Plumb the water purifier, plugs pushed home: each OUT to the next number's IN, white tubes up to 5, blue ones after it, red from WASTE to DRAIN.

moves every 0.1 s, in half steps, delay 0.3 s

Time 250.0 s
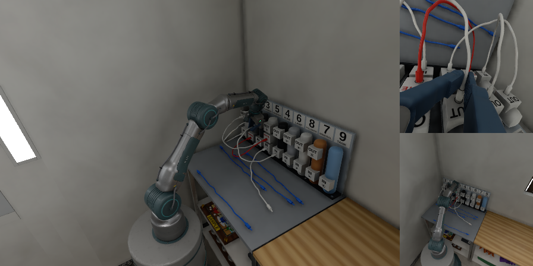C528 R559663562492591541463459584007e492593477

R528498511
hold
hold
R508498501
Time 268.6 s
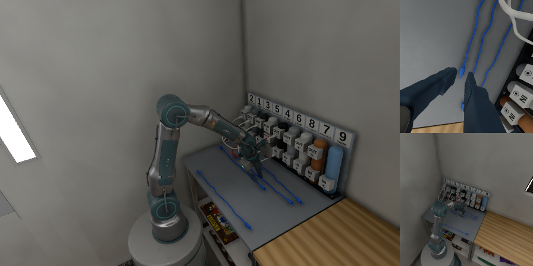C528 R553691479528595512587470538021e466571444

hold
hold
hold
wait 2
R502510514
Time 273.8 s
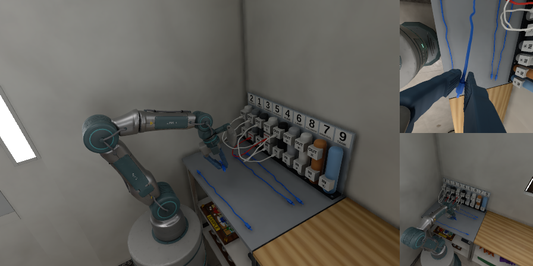C528 R508650461531595503595469508012e406572417

R572520556500438500500
R583534562500432500500
R584534562502430501500
R584536563503430499500
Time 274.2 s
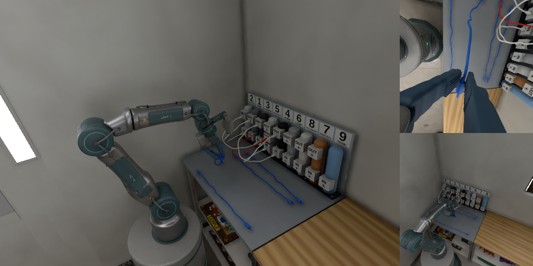C528 R509641464529595509591470528012e406572419

R584540562501432498500
R581550564501438499500
R582560569502444499500
R581572570503448498500
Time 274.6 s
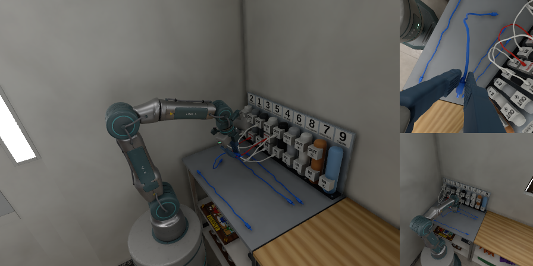C528 R526648477520596521567471568012e428567430

R580578571504452498500
R579582567504452499500
R579580562503452497500
R577576546507448495500
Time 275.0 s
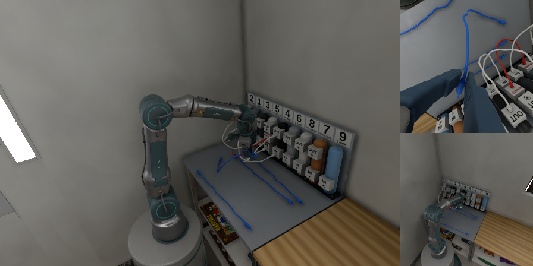C528 R544661490510596528533471590012e455568440

R575570528512446495500
R572564509514446496500
R567558498515450496500
R556548498513462497500
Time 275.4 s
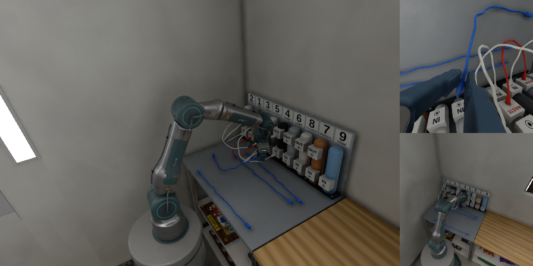C528 R561677503500595531499469595012e481577451

R543536503509476499500
R529522509
R517512507501498498500
R507502505
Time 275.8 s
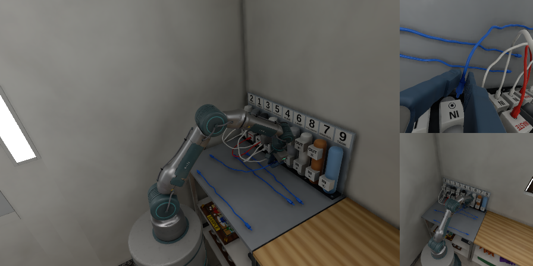C528 R575690504489592538466460585012e501590453

hold
hold
hold
hold
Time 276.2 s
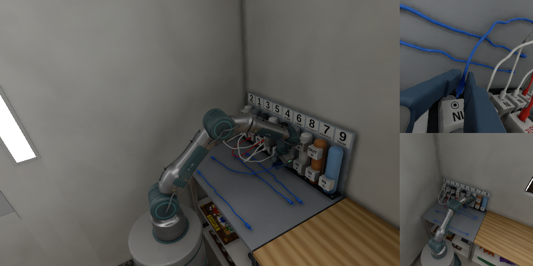C528 R580694505488591539462459583012e506595455

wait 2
R511498505501500498500
R522498510
R520498509
R513496506
R508496506
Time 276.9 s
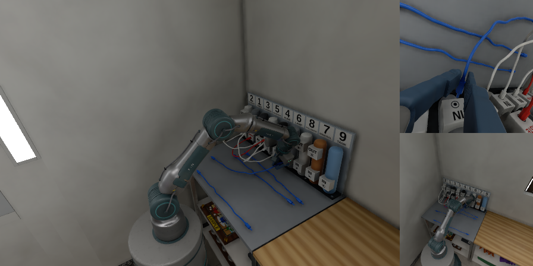C528 R581694506488591539462459583012e506596455

R508496506
R511496505
R511496505
R509496504501500498500
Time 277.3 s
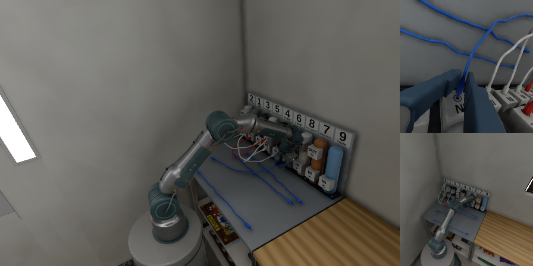C528 R585694507488591540462459583012e509598456

hold
hold
hold
hold
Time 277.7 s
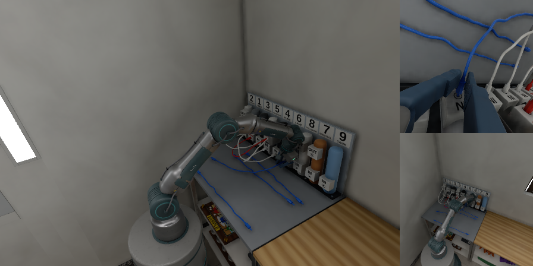C528 R586694508488591539462459583012e510600456

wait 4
R501496498501500498507
R499496497
hold
R496496498
R490500498501502498500
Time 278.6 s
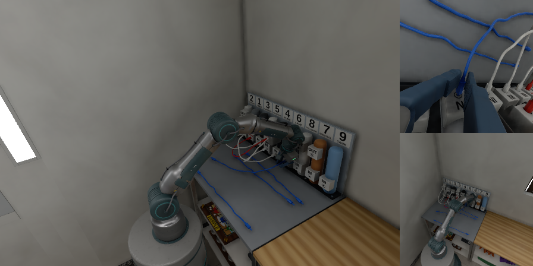C528 R586694508488591540462459583012e510600456

R481502498502502495500
R479504498502502494500
R480504496502502494500
R490504493502502496500
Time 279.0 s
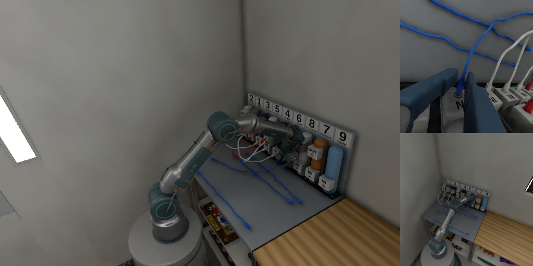C528 R586694508489591540462459583019e509599456

R499502493
R506500496
R508500501
R506498502
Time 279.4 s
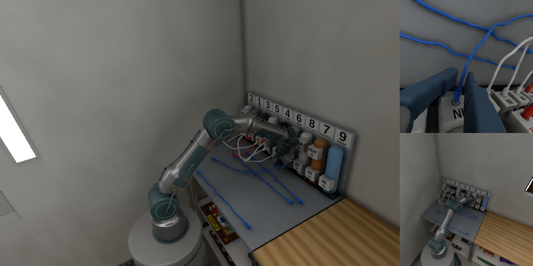C528 R583695507493591542461459583019e506595455

hold
hold
R500496500500500500487
hold
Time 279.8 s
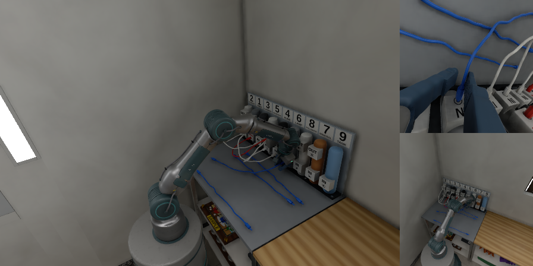C528 R584695507493591542461459583019e507596455

hold
hold
R499496502
hold
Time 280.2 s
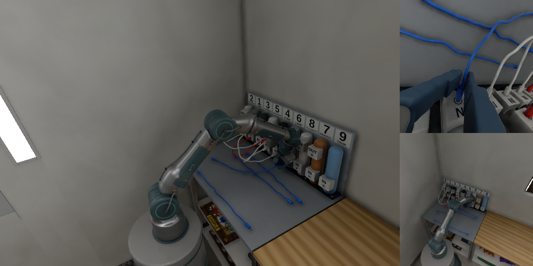C528 R584695507493591542461459583009e507597455

R499496502501500498497
hold
hold
hold
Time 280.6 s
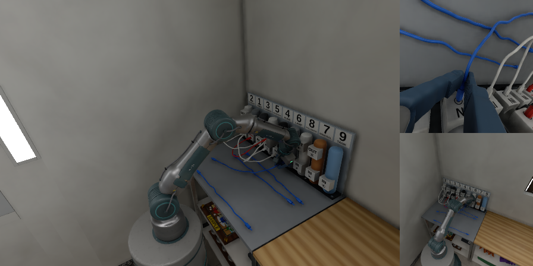C528 R584695507493591542462459583007e507596455

hold
hold
hold
hold
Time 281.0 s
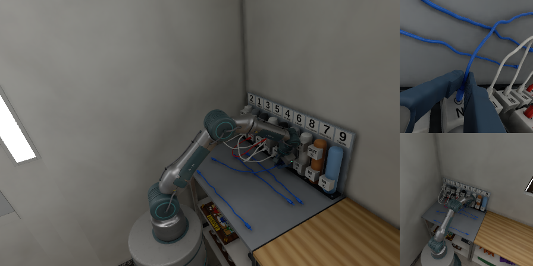C528 R584695507493591542462459583007e507596455

R497494501496502505500
R498492499494502508500
R503494503497502507500
R509496506
R516498509
R520498510
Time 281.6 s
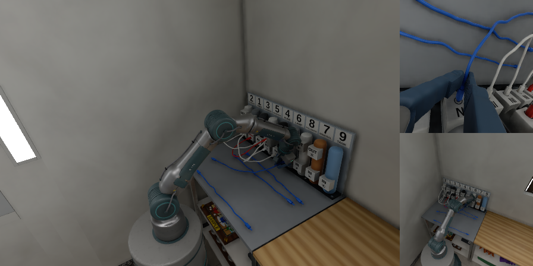C528 R584695507491591540464460584007e508597456

R523498511
R527498513
R525498512
R520498510
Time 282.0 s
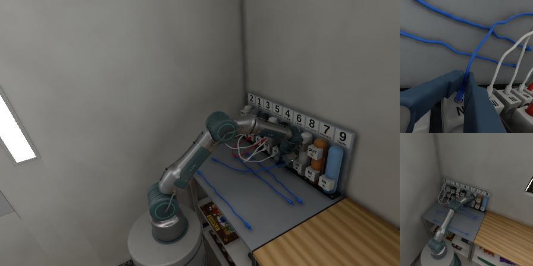C528 R585695507489591539465459584007e510599456

hold
hold
R507498505
R496498499
R494498498
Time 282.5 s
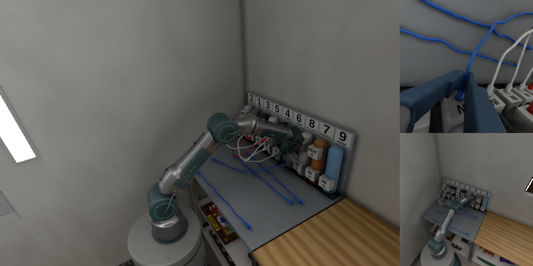C528 R586695508488591539465459584007e511601457

hold
hold
hold
hold
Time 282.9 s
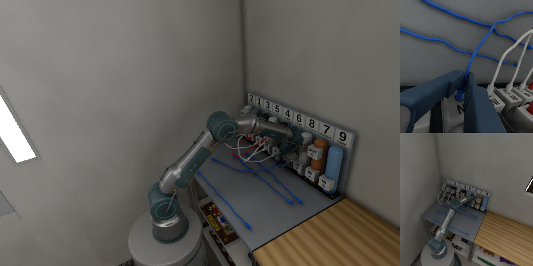C528 R586695508490591540465459584007e509599456

hold
R496498499500500500514
R498498499
hold
R498496499
R497492497
R494484493
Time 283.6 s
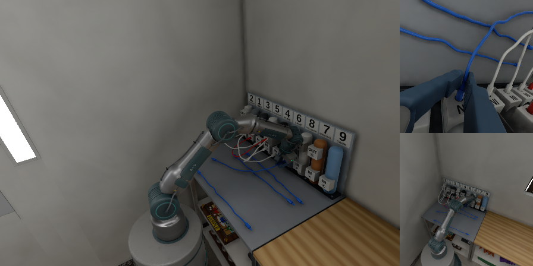C528 R585695508490591540465459584017e509599456

R489472485
R482462480
R471450476500498500500
R460440476500492500500
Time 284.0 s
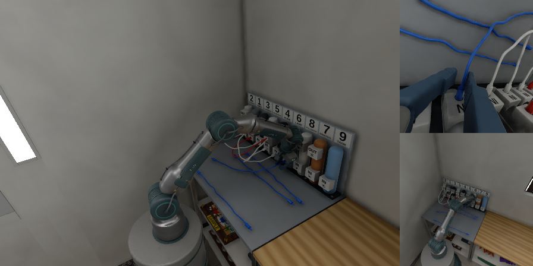C528 R585694507490591540465459584021e508598456

R450426486498484499500
R441414501497476501500
R437402517497466501500
R434398527496458500500
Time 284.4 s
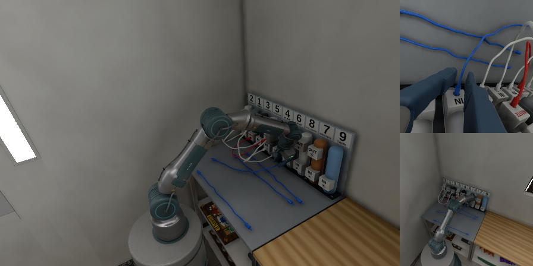C528 R580684502489591540463459583021e502591452

R428406534496454500500
R421420537496450499500
R414444539496444499500
R406466544494438500500
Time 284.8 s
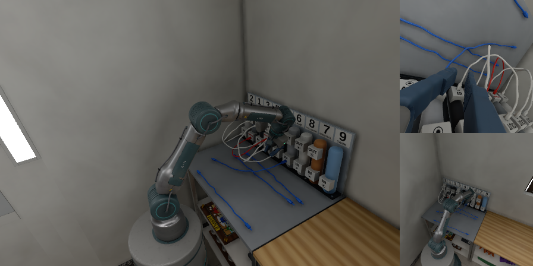C528 R567665505481592534445461574021e492584453

R399484546496434501500
R397494546497434499500
R395496545497432497500
R397498545497432497500
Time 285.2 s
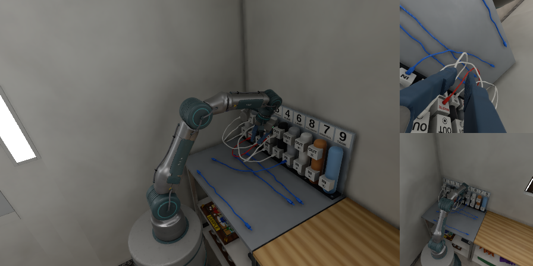C528 R550653513472594521420465548021e485581457

R399500546497436496500
R398502545498440496500
R401504546500452498500
R407504543500466498500
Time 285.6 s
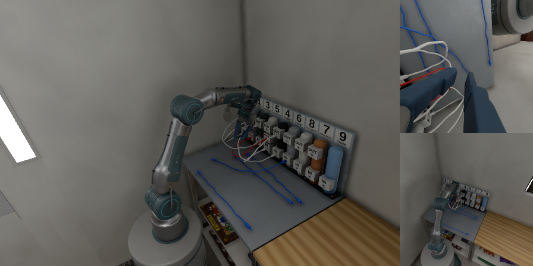C528 R528653523468595503405468505021e476578463

R430502531500482500500
R453500521
R480500510502500501500
R493498502502500501500
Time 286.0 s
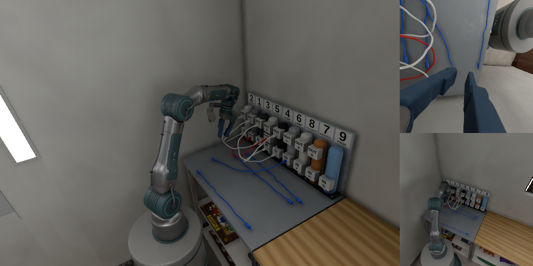C528 R508654533472595491409470471021e466576468

hold
hold
hold
hold
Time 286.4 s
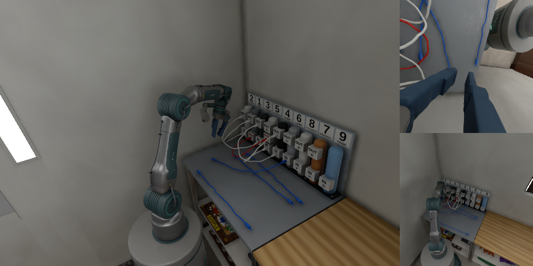C528 R502655536472596490410470468021e464576468

R499498496
hold
hold
hold
hold
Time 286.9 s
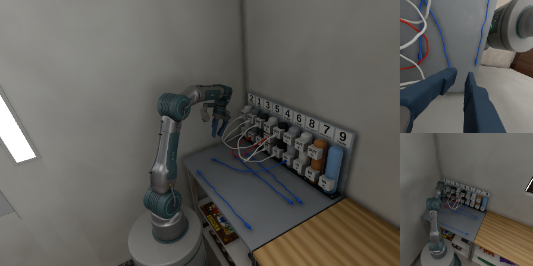C528 R502655536472595490410470468021e464576468

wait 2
R500504506500492500500
R500512519500482500500
R500526540500468500500
R498536556500458500500
R497554559500458500500
R497568550500464500500
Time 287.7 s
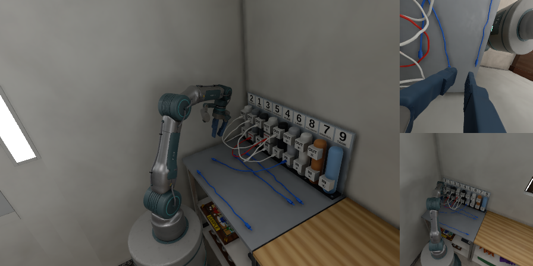C528 R502656537472595488412470463021e465577471

R498584533501476498500
R499596520503488500500
R499598507
R500590503
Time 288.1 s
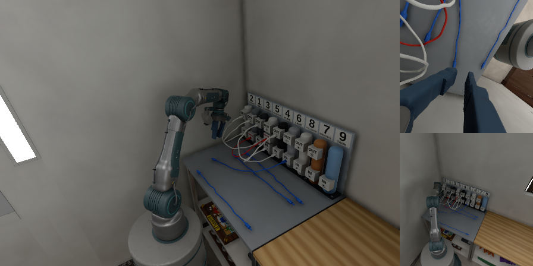C528 R502667549477595480426469440021e469585484

R499566501
R497540500
R499516499
hold
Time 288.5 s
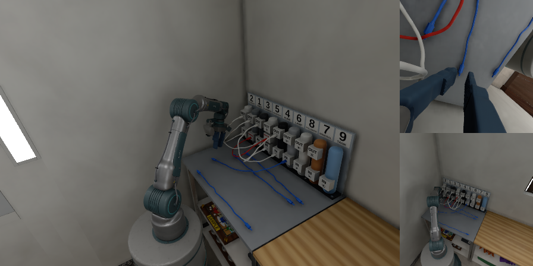C528 R502687553477595479430469436021e472591491

hold
R499498499
hold
hold
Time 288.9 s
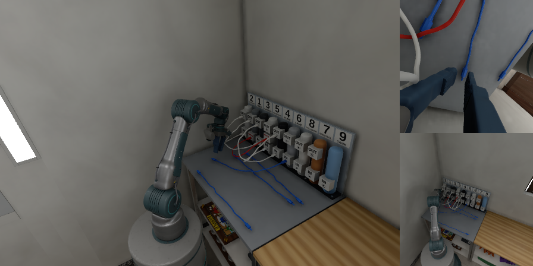C528 R502693553478595480429470436021e473592492

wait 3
R494508492
R487520485
R479534478
R478542477
R484542482500498500500
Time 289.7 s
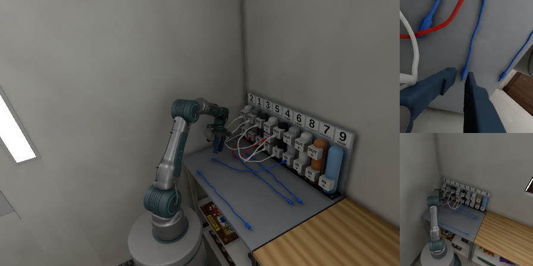C528 R501695552478595480429470436021e472592492

R491536489
R497526494
R498518496
R499508499
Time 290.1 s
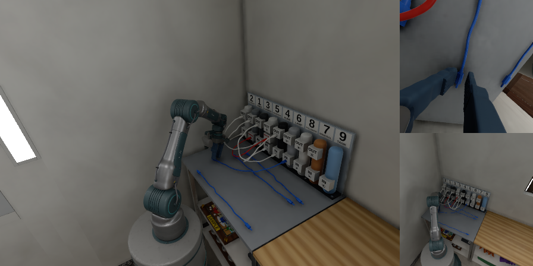C528 R498704549478595480430470435021e472592492

hold
R499498499500500500495
hold
hold
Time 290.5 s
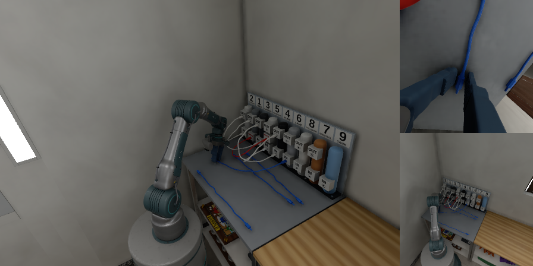C528 R497707549478595480430470435021e472593494

hold
R500498497
R500500497
R500504497500500500494
hold
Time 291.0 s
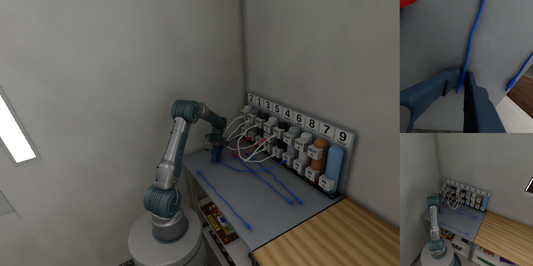C528 R497707549478595479430470435016e472594494

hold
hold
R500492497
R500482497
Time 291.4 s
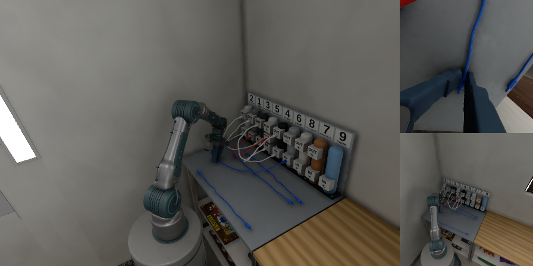C528 R497708549478595480430470435012e473594494

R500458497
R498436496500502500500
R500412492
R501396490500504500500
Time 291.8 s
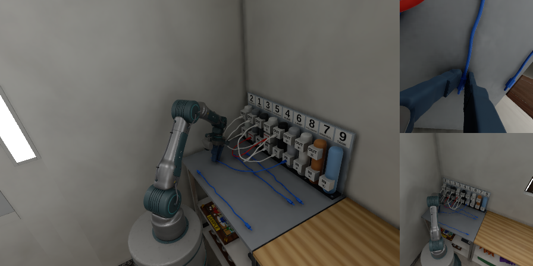C528 R498706549478595479430470435012e472593494

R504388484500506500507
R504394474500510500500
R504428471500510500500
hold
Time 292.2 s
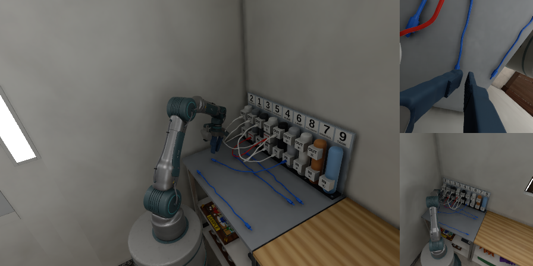C528 R498687547478595480428470437010e469587487

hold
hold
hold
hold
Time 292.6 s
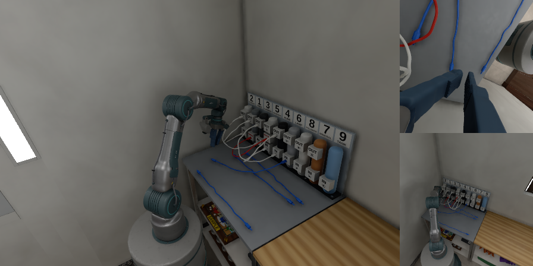C528 R498675543477596482425471441010e466582480

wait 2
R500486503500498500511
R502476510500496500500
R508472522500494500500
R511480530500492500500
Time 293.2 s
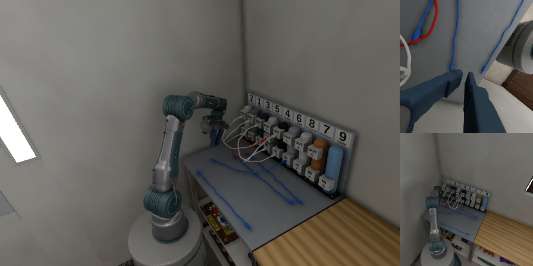C528 R498676544477595481425470441010e467582480

R509514529500492500500
R506552521502494501500
R503582511501496501500
R502592504
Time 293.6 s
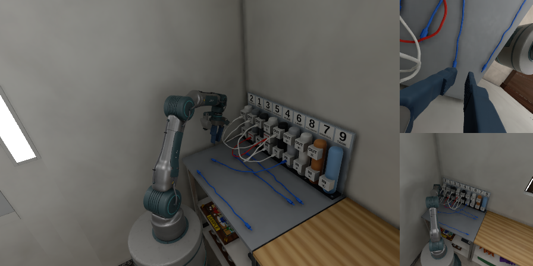C528 R500671548478595480428470438021e468584483

R499576499
R499548499
R499520499
hold
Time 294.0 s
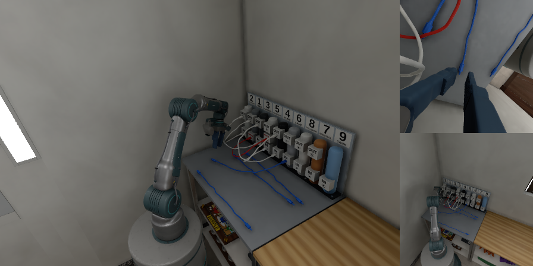C528 R501686552477595479430469435021e471590490

hold
hold
hold
hold
